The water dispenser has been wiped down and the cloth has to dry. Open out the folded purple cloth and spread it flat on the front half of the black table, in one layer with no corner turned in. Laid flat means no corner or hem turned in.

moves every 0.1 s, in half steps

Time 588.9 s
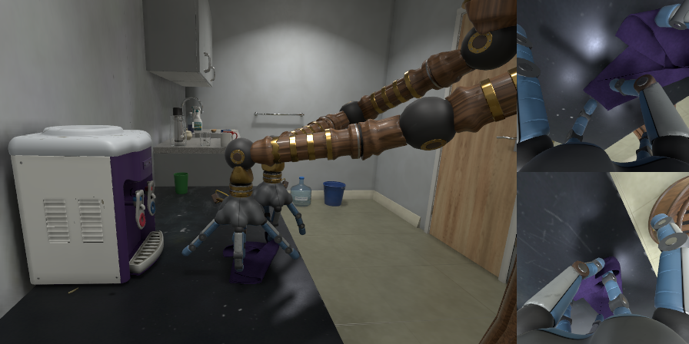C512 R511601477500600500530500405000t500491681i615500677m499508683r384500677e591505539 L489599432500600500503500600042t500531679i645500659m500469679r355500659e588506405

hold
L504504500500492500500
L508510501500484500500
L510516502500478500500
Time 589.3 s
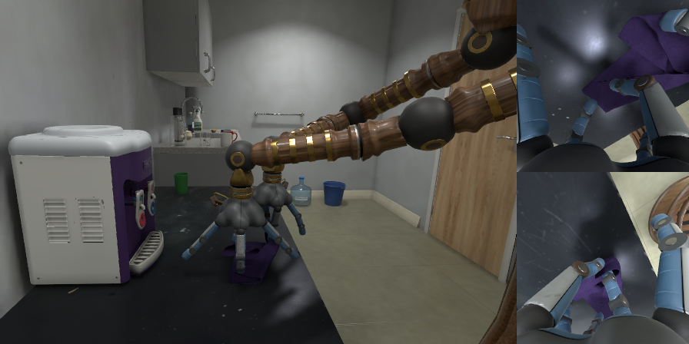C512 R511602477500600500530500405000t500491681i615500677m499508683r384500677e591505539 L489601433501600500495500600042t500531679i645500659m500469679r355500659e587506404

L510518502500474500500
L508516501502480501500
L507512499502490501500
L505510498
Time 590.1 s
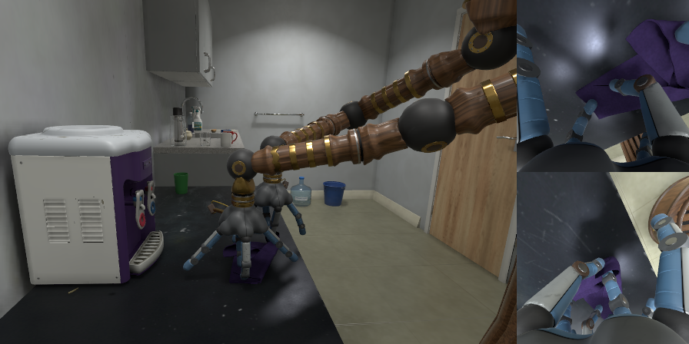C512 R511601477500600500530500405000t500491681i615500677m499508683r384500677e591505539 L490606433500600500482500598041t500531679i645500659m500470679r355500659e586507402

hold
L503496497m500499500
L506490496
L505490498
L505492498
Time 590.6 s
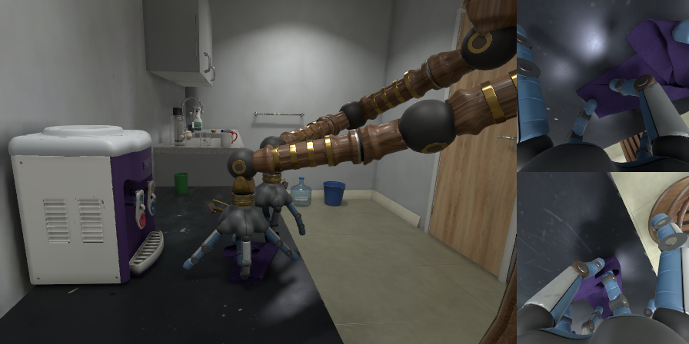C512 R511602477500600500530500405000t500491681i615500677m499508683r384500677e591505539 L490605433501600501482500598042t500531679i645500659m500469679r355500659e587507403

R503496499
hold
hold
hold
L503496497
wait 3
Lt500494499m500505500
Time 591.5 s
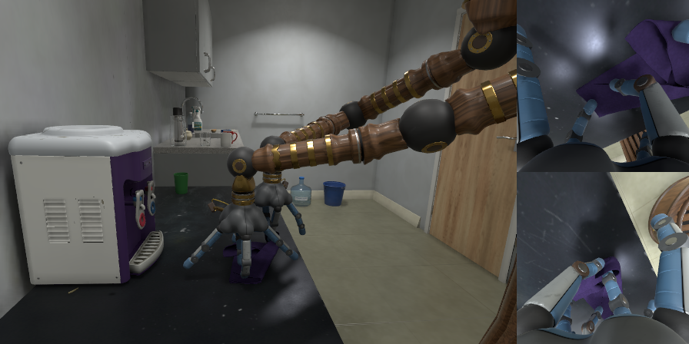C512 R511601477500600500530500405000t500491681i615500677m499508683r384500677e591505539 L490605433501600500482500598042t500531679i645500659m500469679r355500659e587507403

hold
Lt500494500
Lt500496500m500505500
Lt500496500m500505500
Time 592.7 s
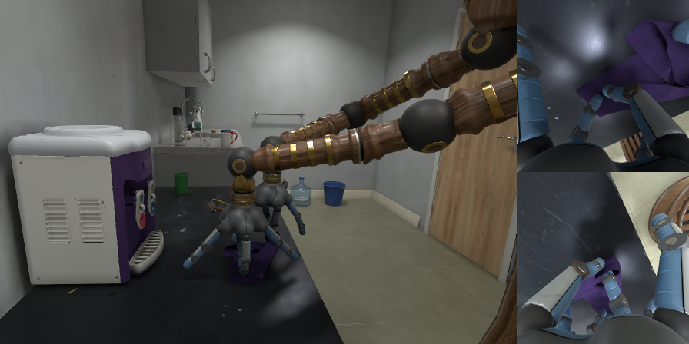C512 R511602477500600500530500405000t500491681i615500677m499508683r384500677e591505539 L490605433501600500482500598007t500512679i645500659m500486680r355500659e587507403

Lt500495500m500506499
Lt500495500m500506500
Lt500495500m500505501
Lt500494500m500507501
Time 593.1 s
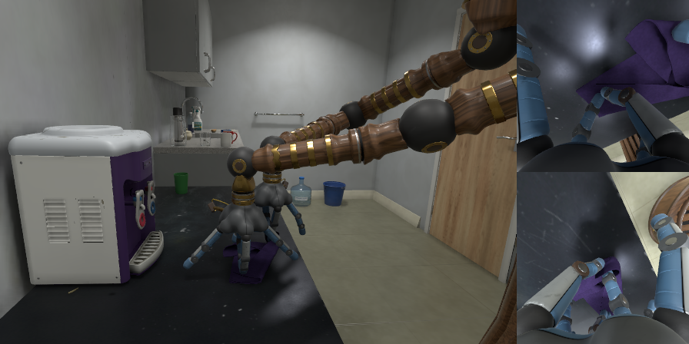C512 R511602477500600500530500405000t500491681i615500677m499508683r384500677e591505539 L490605433501600500482500598000t500508680i645500659m500491680r355500659e587507403

Lt500493500m500508499
Lt500487492i499500500m500520490r501500501
Lt500477484i496500504m500534479r504500504
Lt500470478i492500506m500545469r508500507
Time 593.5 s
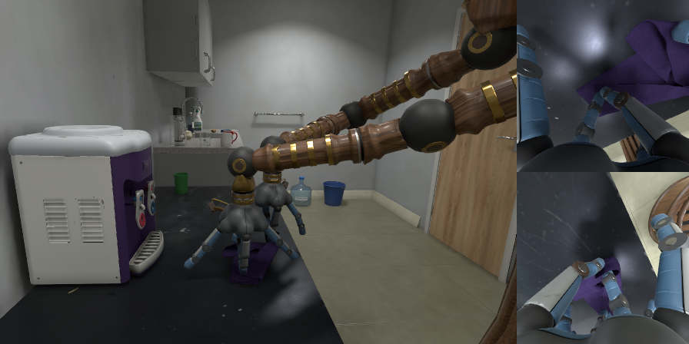C512 R511602477500600500530500405000t500491681i615500677m499508683r384500677e591505539 L490605433501600500482500598000t500507681i641500662m500493682r356500660e587507403

Li492500506r509500507
L503496497t500471481i493500505m500540473
L503494497t500483487i499500501m500527482r501500501
L503492497t500505496i507500494m500499494r493500494
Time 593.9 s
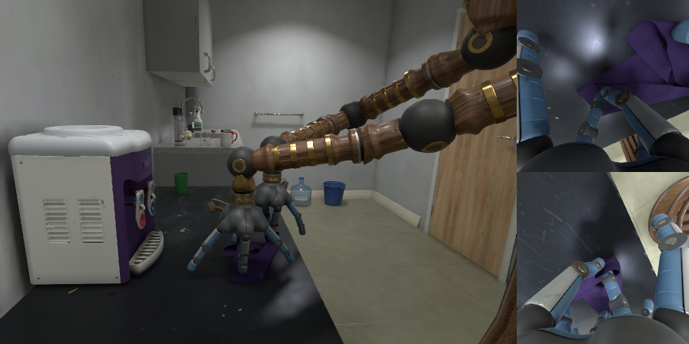C512 R511602477500600500530500405000t500491681i615500677m499508683r384500677e591505539 L490604433501600500482500598000t500508681i634500667m500495681r365500666e587507403

L505492498t500519498i512500491m500478499r490500491
Lt500519500m500475500r495500495
Lt500518501i506500495m500474502r497500497
Lm500486500
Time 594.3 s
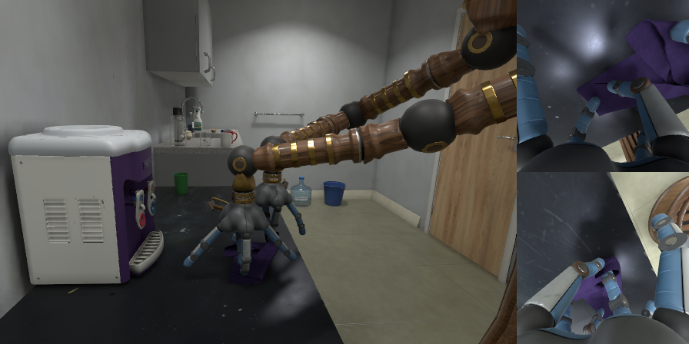C512 R511602477500600500530500405000t500491681i615500677m499508683r384500677e591505539 L491604433501600500482500598033t500527680i645500659m500474680r362500664e588507404

hold
Lr494500495
hold
Lr494500495
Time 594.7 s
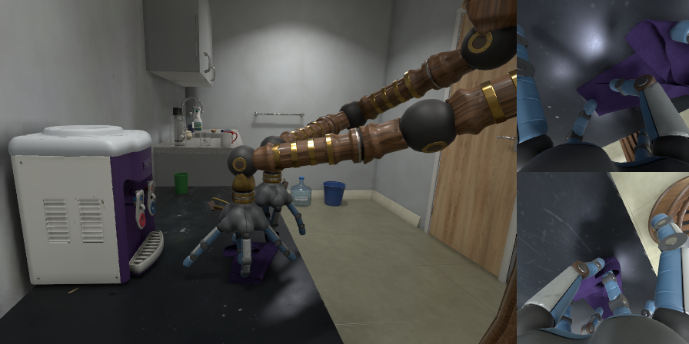C512 R511602477500600500530500405000t500491681i615500677m499508683r384500677e591505539 L490604433501600500482500598043t500531679i645500658m500469679r362500664e588507404

Lr495500496
Lr495500496
Lr495500496
L503498497r496500496
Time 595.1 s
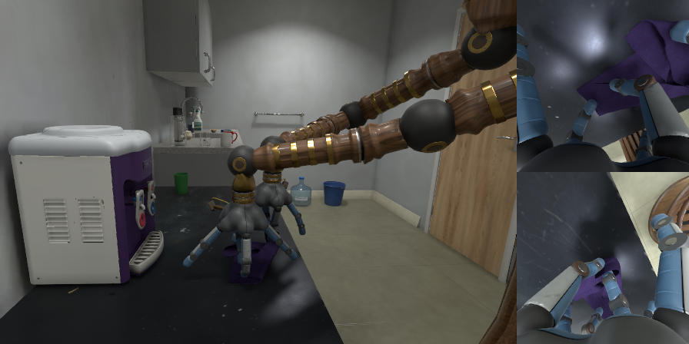C512 R511602477500600500530500405000t500491681i615500677m499508683r384500677e591505539 L490604433501600500482500598043t500531679i645500658m500468679r357500660e588507404

L503502497
L503504497
L504502495
hold
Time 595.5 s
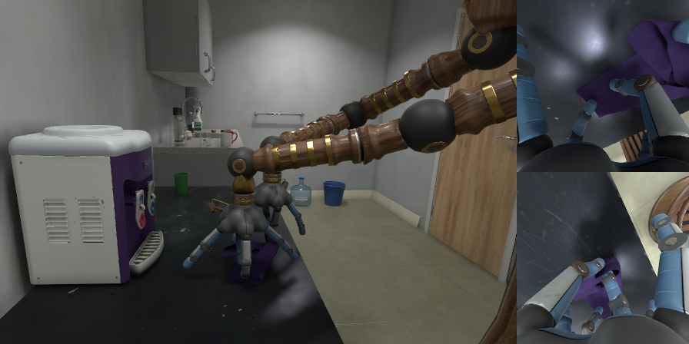C512 R511602477500600500530500405000t500491681i615500677m499508683r384500677e591505539 L490605433501600500482500598043t500531679i645500658m500468679r355500658e587507403

L505498498
hold
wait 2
Lt500494500m500505500
hold
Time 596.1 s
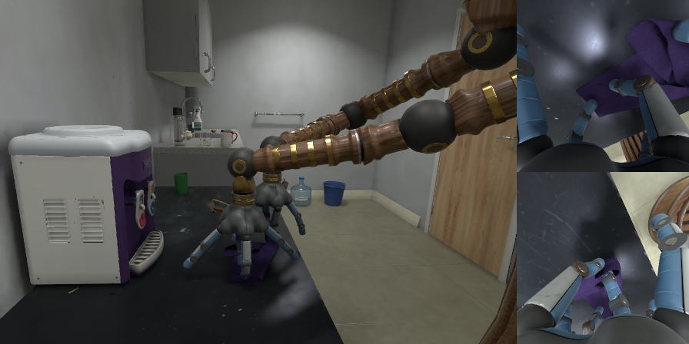C512 R511602477500600500530500405000t500491681i615500677m499508683r384500677e591505539 L491605433501600500482500598039t500528679i645500658m500470679r354500658e587507403

Lt500494500m500505500
Lt500494500m500506500
Lt500494500m500506500
Lt500494500m500506500
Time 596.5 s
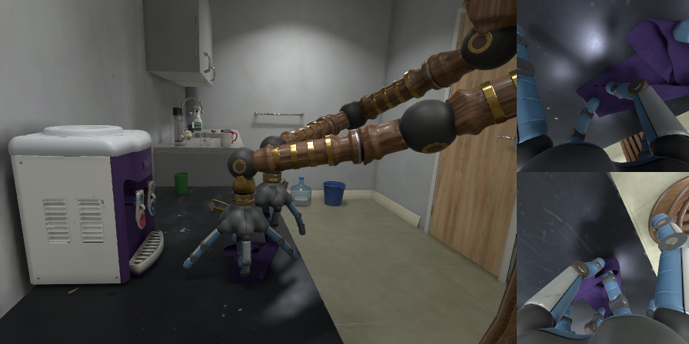C512 R511602477500600500530500405000t500491681i615500677m499508683r384500677e591505539 L491605433501600500482500598024t500521679i645500658m500477679r354500658e587507403

Lt500494499m500506499
Lt500494499m500506499
Lt500494500m500506500
Lt500495500m500505500
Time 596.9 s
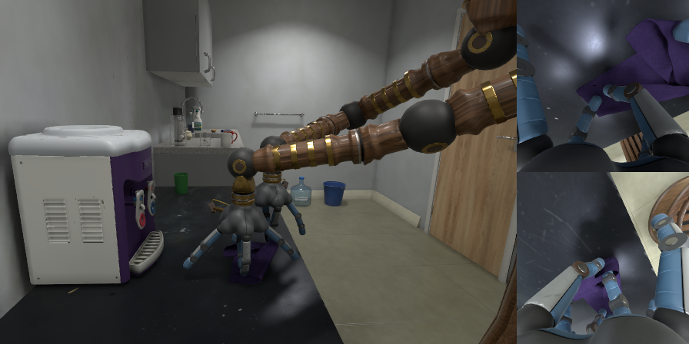C512 R511602477500600500530500405000t500491681i615500677m499508683r384500677e591505539 L491605433501600500482500598011t500514679i645500658m500483679r354500658e587507403

Lt500495500m500505500
Lt500495500m500506500
Lt500495500m500506500
Lt500495500m500506500
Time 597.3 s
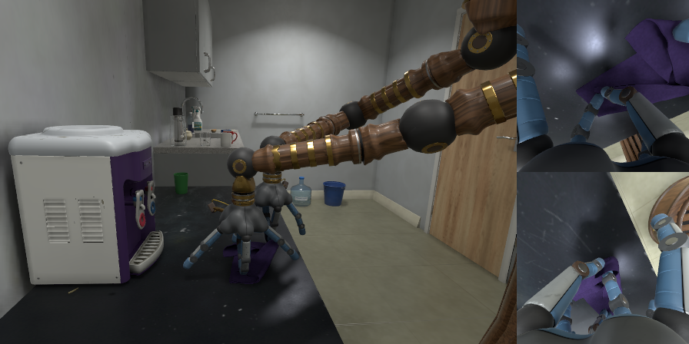C512 R511602477500600500530500405000t500491681i615500677m499508683r384500677e591505539 L491605433501600500482500598000t500508679i645500658m500489680r354500658e587507403

Lt500494500m500507500
Lt500493500m500508501
Lm500509499
Lt500487493i498500502m500519489r503500502
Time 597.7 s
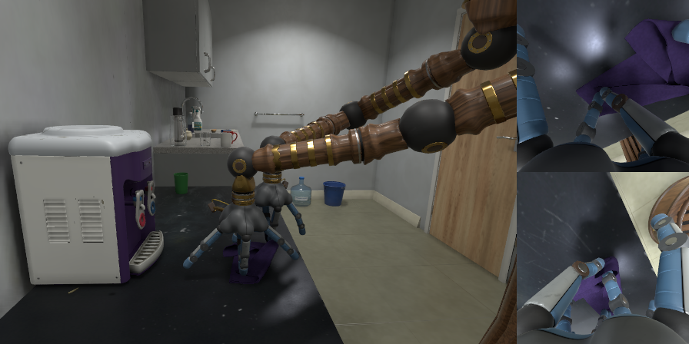C512 R511601477500600500530500405000t500491681i615500677m499508683r384500677e591505539 L491605433501600500482500598000t500506682i645500658m500492683r354500658e587507403

Lt500477486i492500506m500534478r507500506
Lt500468479m500545467r508500506
Lt500469481i492500506m500545468r508500506
Li492500506r508500506
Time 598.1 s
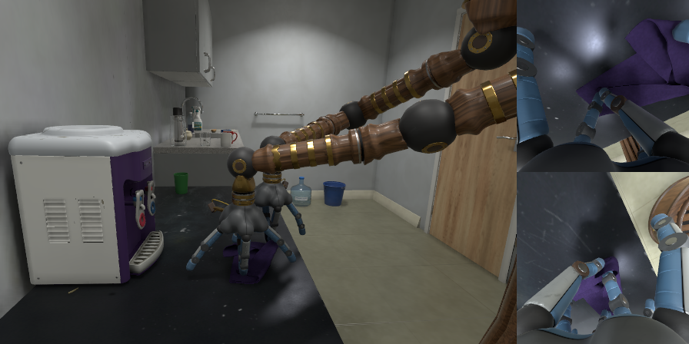C512 R511602477500600500530500405000t500491681i615500677m499508683r384500677e591505539 L490605433501600500482500598000t500504681i637500665m499491683r363500664e587507403

Li492500505r508500505
Li492500505r508500505
Li492500505r508500505
L503496497t500476485i497500502m501541472r503500502
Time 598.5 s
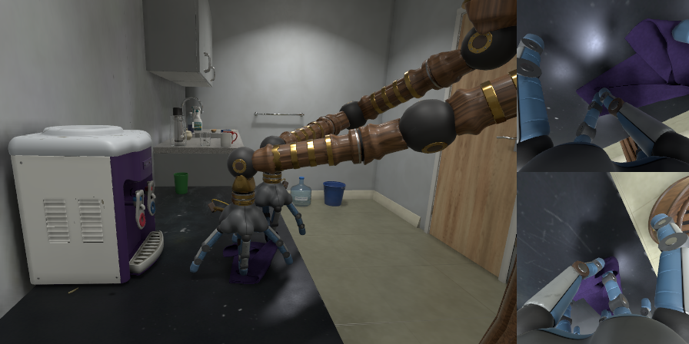C512 R511602477500600500530500405000t500491681i615500677m499508683r384500677e591505539 L491605433501600500482500598000t500503681i627500671m499491683r373500671e587507403

L503494497502500501500t500495494i506500496m501518486r494500496
L503492497t500520500i515500490m501489496r484500489
Lt500526498i515500489m500478496r483500488
Li512500491m500477499r487500491
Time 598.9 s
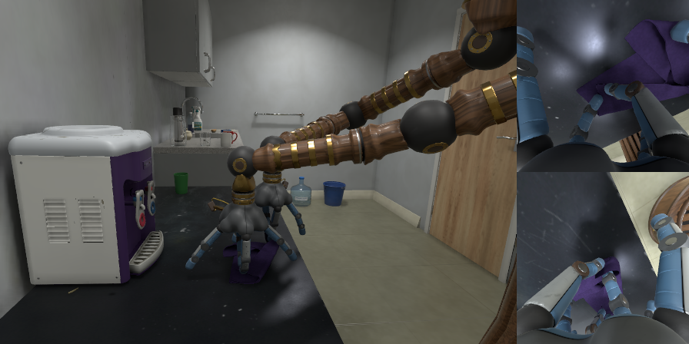C512 R511602477500600500530500405000t500491681i615500677m499508683r384500677e591505539 L490604433500600501482499598022t500523680i640500662m500481678r358500661e588507404

Lt500513499i507500494m500482501
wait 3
Lr498500498
hold
hold
Lr497500497
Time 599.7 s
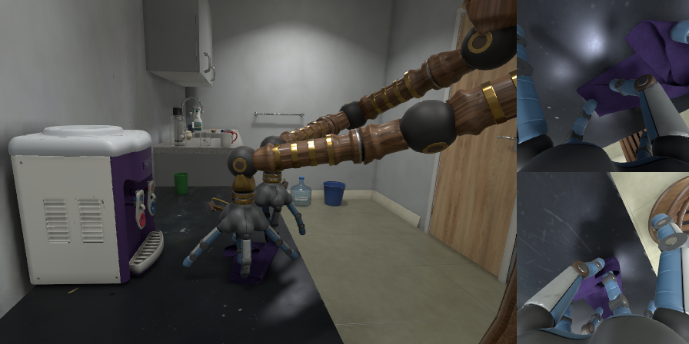C512 R511602477500600500530500405000t500491681i615500677m499508683r384500677e591505539 L490604433500600501482499598043t500531679i646500657m500469679r356500660e588507404

hold
L505500498
L506504496
L506504496
L505500498
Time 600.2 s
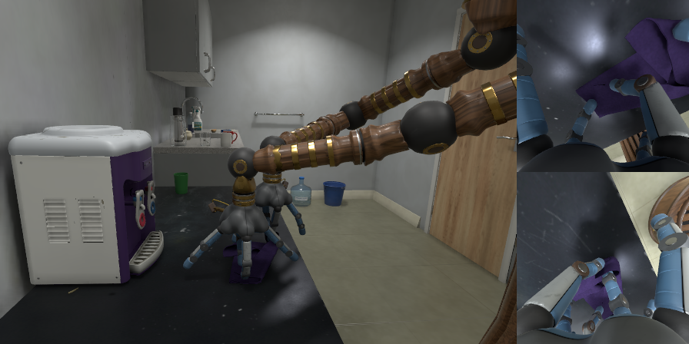C512 R511602477500600500530500405000t500491681i615500677m499508683r384500677e591505539 L491605433500600501482499598043t500531679i646500657m500469679r356500660e588508404

hold
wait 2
L505498498t500495500m500506500r498500498
hold
L505498498t500495500m500506500
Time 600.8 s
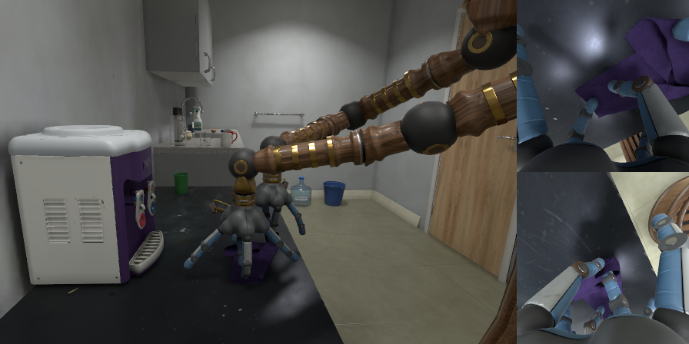C512 R511602477500600500530500405000t500491681i615500677m499508683r384500677e591505539 L491605433500600501482499598034t500527679i646500657m500473679r357500660e589508404

Lt500495500m500506499
Lt500495500m500506499
Lt500495500m500506500
Lt500495500m500505500
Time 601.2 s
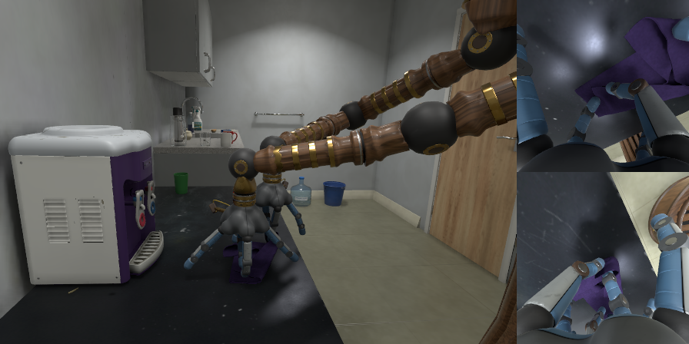C512 R511602477500600500530500405000t500491681i615500677m499508683r384500677e591505539 L491605433500600501482499598022t500521679i646500657m500479679r357500661e589508404

Lt500495500m500505500
Lt500495500m500506500
Lt500494500m500506500
Lt500494500m500506500
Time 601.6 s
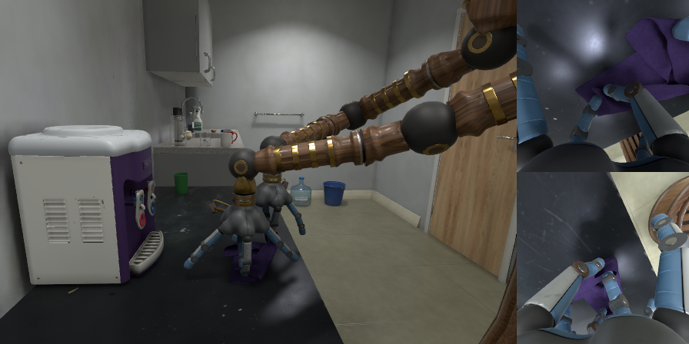C512 R511602477500600500530500405000t500491681i615500677m499508683r384500677e591505539 L491605433500600501482499598010t500515679i646500657m500485680r357500661e589508404

Lt500494499m500507499
Lt500494499m500507499
Lt500494500m500507499
Lm500507501
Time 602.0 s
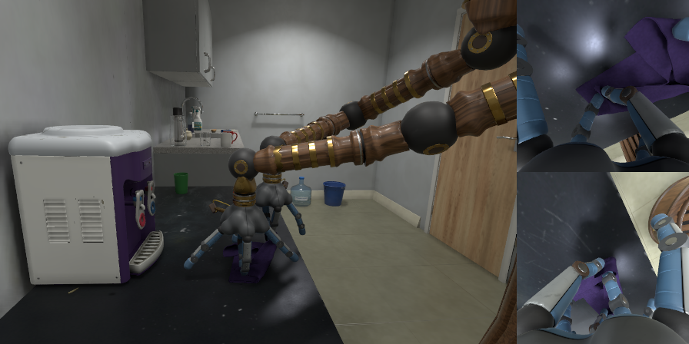C512 R511602477500600500530500405000t500491681i615500677m499508683r384500677e591505539 L491605433500600501482499598001t500510680i646500657m500489681r357500661e589508404

Lt500493499m500509500
Lt500489494i499500501m500514492r498500498
Lt500478487i495500505m500530482r501500501
Lt500468479i492500506m500543470r505500504
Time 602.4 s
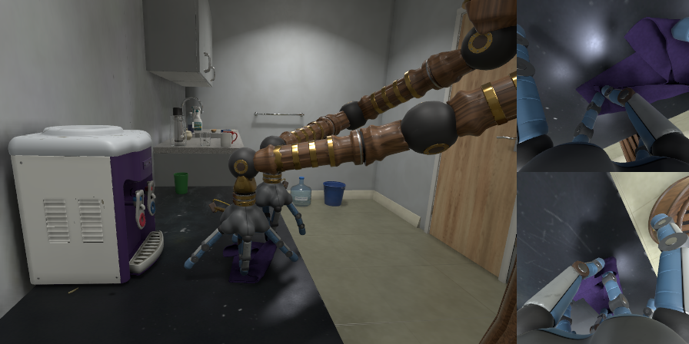C512 R511602477500600500530500405000t500491681i615500677m499508683r384500677e591505539 L491605433500600501482499598000t500510682i644500659m500492682r359500662e589508404

Lt500468478i492500506m500545469r507500506
Lt500468478i492500506r508500506
L505500498i492500506r508500506
L505498498i492500505r507500505
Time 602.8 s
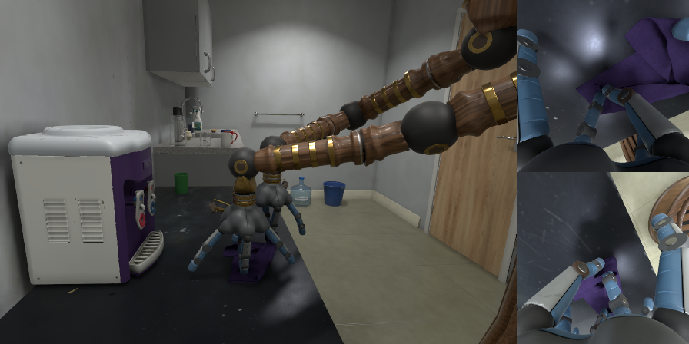C512 R511602477500600500530500405000t500491681i615500677m499508683r384500677e591505539 L491605433500600501482499598000t500512682i633500667m500494682r367500669e589508404

L505496498i492500505r506500504
L505494498i492500505r502500501
L506488496i492500505r501500501
L506480496i491500505r502500501
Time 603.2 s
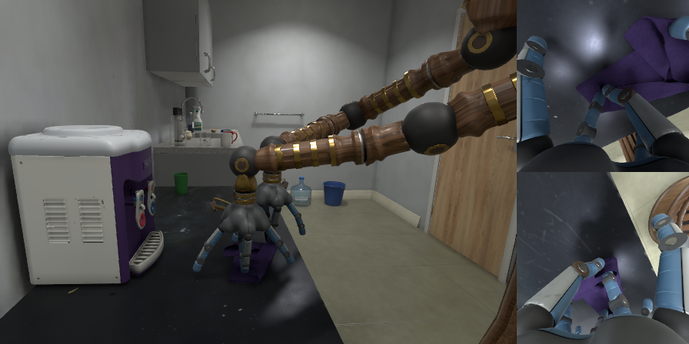C512 R511602477500600500530500405000t500491681i615500677m499508683r384500677e591505539 L492603433500600501482499598000t500512682i624500673m500494682r371500671e590508405

L509470495i492500504r503500502
L512462492r502500501
L516460490498498499500i496500502r502500501
L518462489e515492520
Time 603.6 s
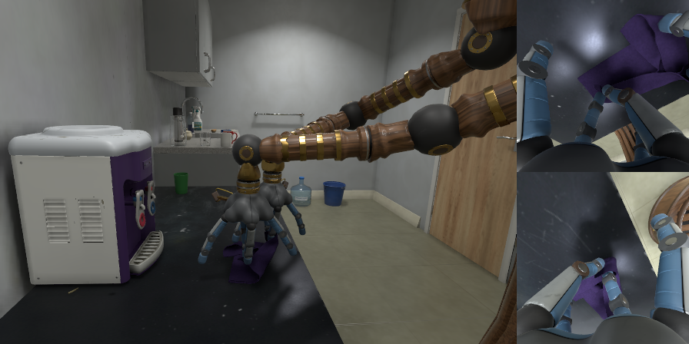C512 R511602477500600500530500405000t500491681i615500677m499508683r384500677e591505539 L494596432500600501482499598000t500512682i617500677m500494682r375500673e595509410

L516472490498500499500r502500501e509492515
L509486495r503500501
hold
Lr503500501
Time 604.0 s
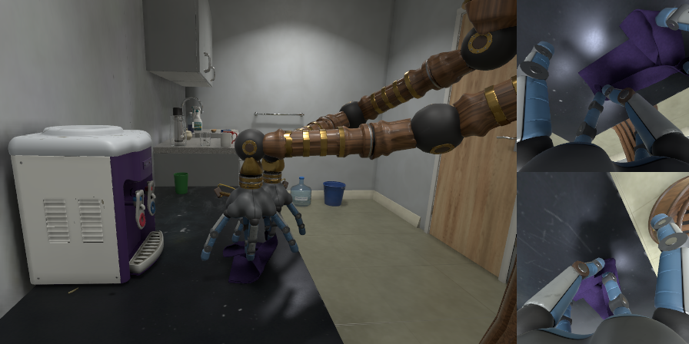C512 R511602477500600500530500405000t500491681i615500677m499508683r384500677e591505539 L495593431500600500482500598000t500512682i616500677m500494682r378500674e598509413

Lr504500502
Lr505500502
R503492497 L506492496r505500502
R509470491500498500500 L515476487
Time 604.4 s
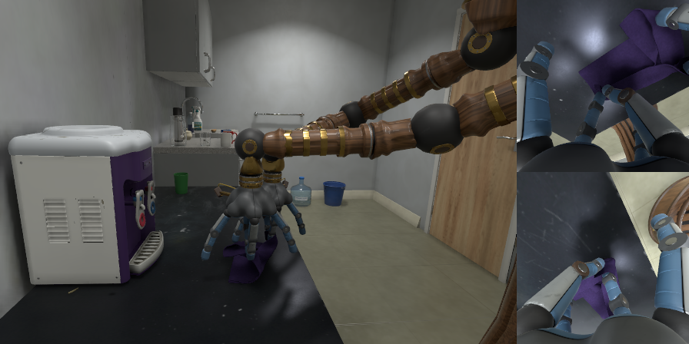C512 R511600477500600500530500405000t500491681i615500677m499508683r384500677e591505539 L496592431501600500482500598000t500512682i616500677m500494682r384500677e598509413

R514444484 L523456473
R519422478500498500500 L533438460500498500500
R523408473500496500500e490460513 L540426455
R524402471500494500500e489454515 L544422452
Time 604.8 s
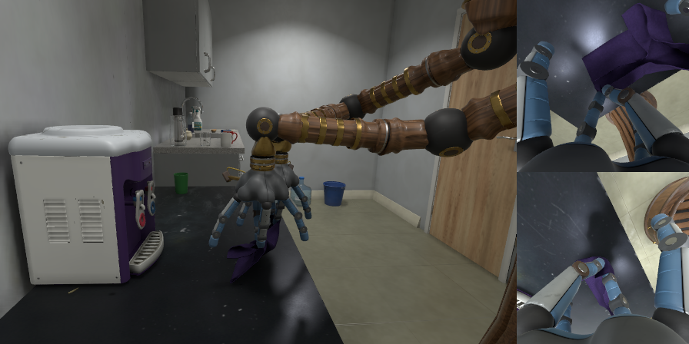C512 R515583472499600500532500405000t500491681i615500677m499508683r384500677e591499542 L503578422499600501481499598000t500512682i616500677m500494682r384500677e607511418

R525402469e485458509 L542422451499498497500
R524406467499496497500 L545424450
R526410461499494497500 L547426449497498497500e520488520
R530420454501494498500 L553430445e524466535
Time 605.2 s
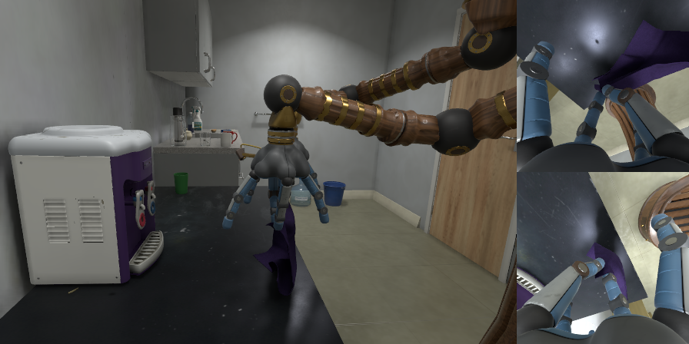C512 R520563464499600500536500407000t500491681i615500677m499508683r384500677e588490544 L512562411499600501480499598000t500512682i616500677m500494682r384500677e614511423

R532428449 L559434443499498497500e526442549
R534436443499496497500 L564438441e526426554
R535442441499494497500 L567442440497498497500e524414553
R535444441500494500500 L567442440496498498500e523402550
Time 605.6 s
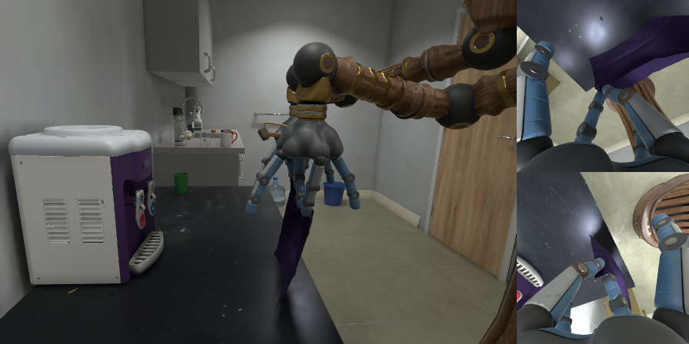C512 R528549452499600500539500408000t500491681i615500677m499508683r384500677e582484541 L526549398499600501479498598000t500512682i616500677m500494682r384500677e622496435

R532448440500494500500 L563446438496498498500e516410538
R522464437501494498500 L555464437497498497500e504444520
R503490440501494498500 L534490439497498497500
R475532458 L493532457497498497500
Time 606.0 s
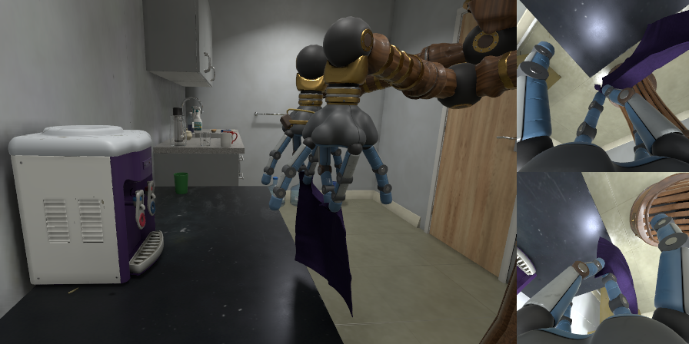C512 R530544439499600501543501410000t500491681i615500677m499508683r384500677e573482534 L535543385499600501477499597000t500512682i616500677m500494682r384500677e624484440

R450566480 L457568478
R438578492 L438578492
R433574494e486526472 L431572493
R426566493e482520468 L427566491
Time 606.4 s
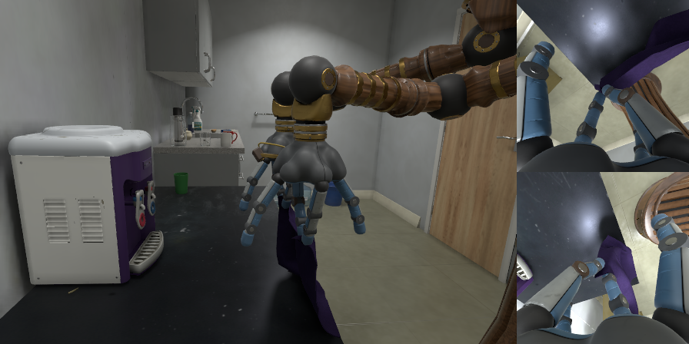C512 R515561437501600501543500410000t500491681i615500677m499508683r384500677e569488527 L521560384502600500477501597000t500512682i616500677m500494682r384500677e614491433

R425564490e480522462 L426564489
R423564491e478524457 L424562490
R422562493e477522454 L421562491e440530444
R422562493498500504500e477522450 L421562491
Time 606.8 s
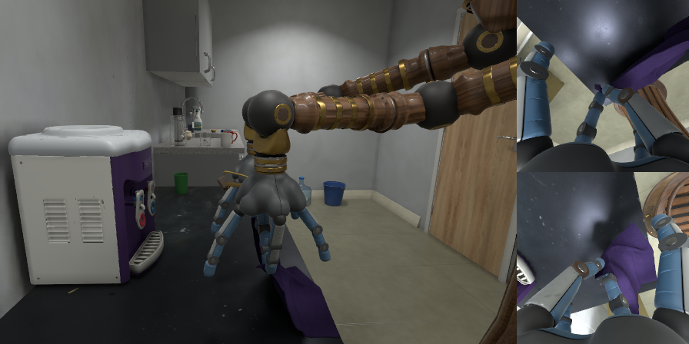C512 R498575436501600500543500410000t500491681i615500677m499508683r384500677e563492517 L503575382502600499477501597000t500512682i616500677m500494682r384500677e601496423

R423562491e475522443 L421562491
R422562493e472520435 L421562491
R422562493 L422560489
R422558493 L424558490
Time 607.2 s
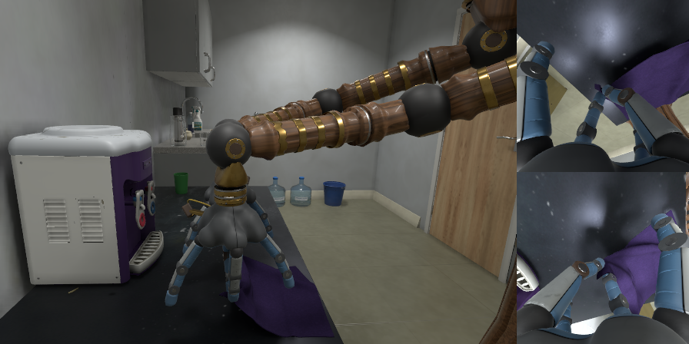C512 R480590434502600500543499410000t500491681i615500677m499508683r384500677e558496503 L486589380502600499477501597000t500512682i616500677m500494682r384500677e586499408

R425554492 L425554490
R439548494 L438546492
R458540496 L456538495
R478532499 L478532499
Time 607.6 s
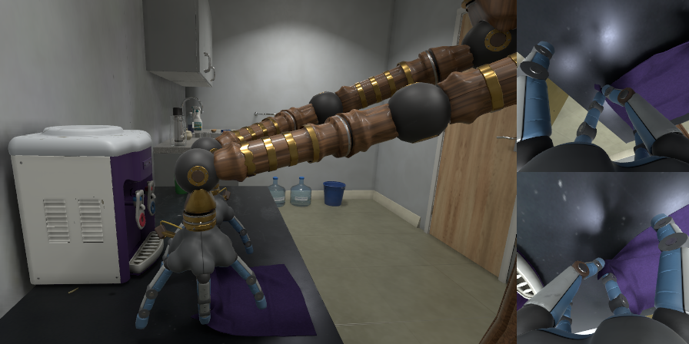C512 R468600433501600500543499410000t500491681i615500677m499508683r384500677e553500487 L473600379502600499477501597000t500511682i616500677m499493682r384500677e574500389

R497526501 L496524498
R504514502 L503512499
Lm501543468
R502498501
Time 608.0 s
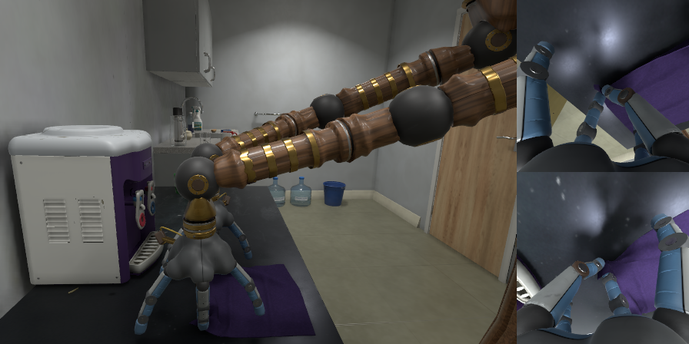C512 R468603433500600500543500410000t500491681i615500677m499508683r384500677e554502485 L473602379501600500477500597000t500511682i616500677m499493682r384500677e573502387

hold
hold
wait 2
Rt500528481i503500499m501458471r498500499 Lt500471480i502500499m501539471r498500499
Rt500512489i513500493m501478485r487500493 Lt500487490i513500493m501517488r487500493
